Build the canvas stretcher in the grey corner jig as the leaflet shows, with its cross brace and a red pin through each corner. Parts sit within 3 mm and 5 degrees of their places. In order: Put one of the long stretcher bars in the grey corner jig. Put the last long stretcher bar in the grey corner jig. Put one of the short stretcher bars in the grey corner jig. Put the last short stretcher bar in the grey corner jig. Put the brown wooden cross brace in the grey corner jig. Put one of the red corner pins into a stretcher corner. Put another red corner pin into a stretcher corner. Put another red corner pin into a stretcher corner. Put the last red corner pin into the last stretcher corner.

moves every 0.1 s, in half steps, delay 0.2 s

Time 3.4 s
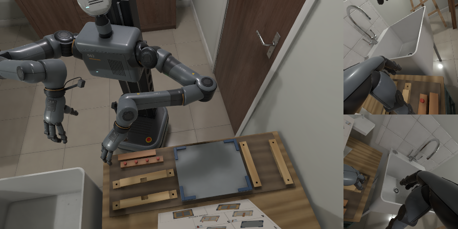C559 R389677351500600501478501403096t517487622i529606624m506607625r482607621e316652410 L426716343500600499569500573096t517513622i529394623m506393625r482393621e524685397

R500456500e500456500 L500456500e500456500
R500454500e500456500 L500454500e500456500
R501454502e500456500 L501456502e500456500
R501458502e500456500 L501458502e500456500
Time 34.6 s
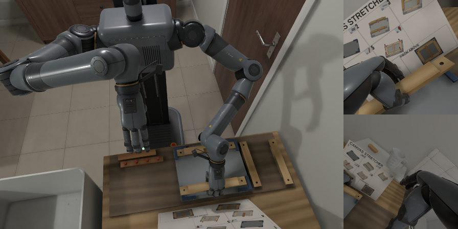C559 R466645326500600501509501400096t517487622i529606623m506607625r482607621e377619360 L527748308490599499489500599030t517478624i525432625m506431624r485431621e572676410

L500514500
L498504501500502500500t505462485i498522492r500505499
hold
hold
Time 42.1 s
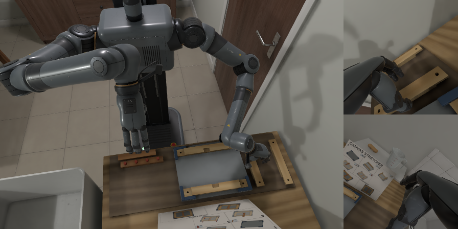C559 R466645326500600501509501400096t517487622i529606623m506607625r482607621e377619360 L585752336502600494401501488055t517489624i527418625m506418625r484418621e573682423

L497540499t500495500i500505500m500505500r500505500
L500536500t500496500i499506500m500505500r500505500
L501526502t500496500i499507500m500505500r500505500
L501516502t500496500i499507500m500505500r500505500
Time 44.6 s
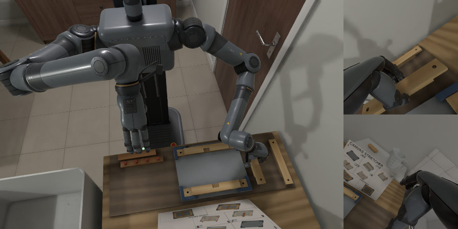C559 R466645326500600501509501400096t517487622i529606623m506607625r482607621e377619360 L579747336499600493401498488030t517478624i525433625m506432624r485432621e573682423

L454518497500500506500
L478526499
L494526500
L500516500
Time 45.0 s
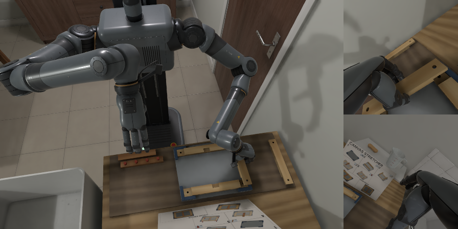C559 R466645326500600501509501400096t517487622i529606623m506607625r482607621e377620360 L565749335494600493401493488030t517478624i525433625m506432624r485432621e571685421

L500506500
L500500500
hold
hold
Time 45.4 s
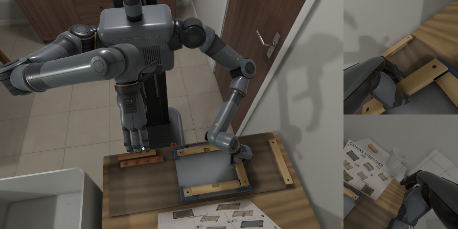C559 R466645326500600501509501400096t517487622i529606623m506607625r482607621e377620360 L565753335493600493401492488030t517478624i525433625m506432624r485432621e570686421

L501504502
L501510502
L499512503
L500508500
L503504497
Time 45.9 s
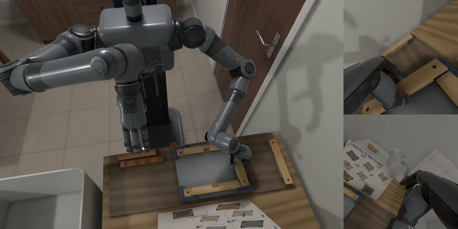C559 R466645326500600501509501400096t517487622i529606623m506607625r482607621e377620360 L565754335493600493401492488030t517478624i525432625m506432624r485432621e570687421

L504502494497500499500
L502504495498500494500
L497508499499500490500
L494512502499500485500
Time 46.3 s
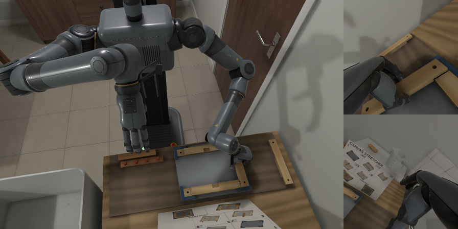C559 R466645326500600501509501400096t517487622i529606623m506607625r482607621e377620360 L566755334494600492401493488030t516478624i525433625m506432624r485431621e569687420

L495512504499500485500t506462486i498524491m500510497
L497506503499500490500
hold
hold
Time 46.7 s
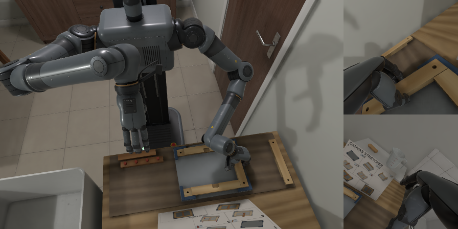C559 R466645326500600501509501400096t517487622i529606623m506607625r482607621e377620360 L565757335504600492401503488030t517478624i525433625m506432624r485432621e567689419

hold
Lt503471491i498519494m500507498r500504499
Lt501490498i499507498m500503499r500501500
Lt500501500i500499500m500499500r500499500
Lt500501500i500499500r500499500
Lt500501500i500498500m500498500r500498500
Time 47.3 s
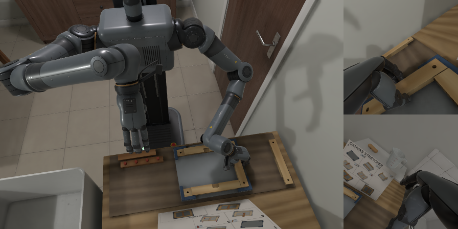C559 R466645326500600501509501400096t517487622i529606623m506607625r482607621e377620360 L565757335504600491401503488031t517480624i525432625m506431625r485431621e567689419

L500498500t500501500i500498500m500498500r500497500
L500488500t500504500i501494500m500495500r499494500
L500476500t500508500i501490500m500490500r499490500
L500474500t500508500i501489500m500489500r499490500
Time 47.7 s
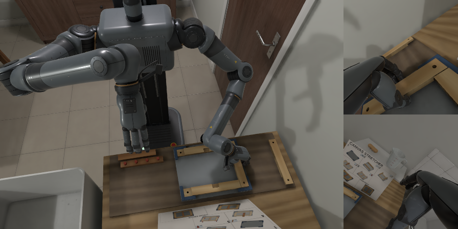C559 R466645326500600501509501400096t517487622i529606623m506607625r482607621e377620360 L565756335504600491401503488038t517482624i526428625m506428625r485427621e568689419

L503476501t500505500i501493499m500493500
L517472500
L537466502t500500499e520472508
L566468502501500502500t500499500e529462515
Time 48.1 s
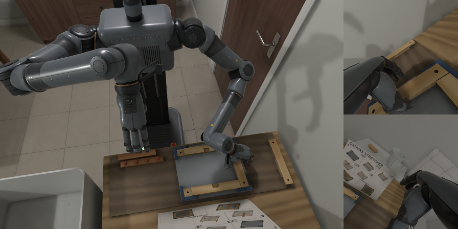C559 R466645326500600501509501400096t517487622i529606623m506607625r482607621e377620360 L566751335504600491401503488056t517490624i527418625m506418625r484417621e569687420

L593474505e529460522
L608482506503502501500e527462522
L612490505503502501500e521464518
L612498505501502502500e515472514
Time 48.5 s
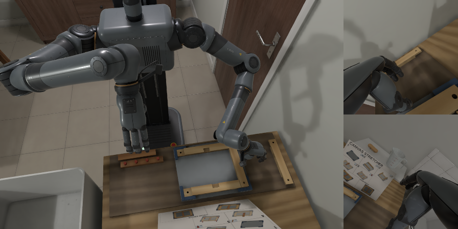C559 R466645326500600501509501400096t517487622i529606623m506607625r482607621e377620360 L584745336503600492401502489055t517489624i527417625m506418625r484417621e575679424

L611504503e512478509
L604514506501500502500
L598520506
L569528503
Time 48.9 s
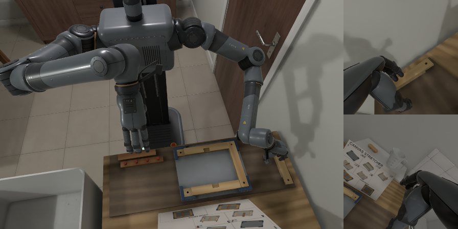C559 R466646326500600501509501400096t517487622i529606623m506607625r482607621e377620360 L608747337501600494401501489055t517489624i527417625m506418625r484417621e578674426

L543532502
L518522502
L504508501
hold
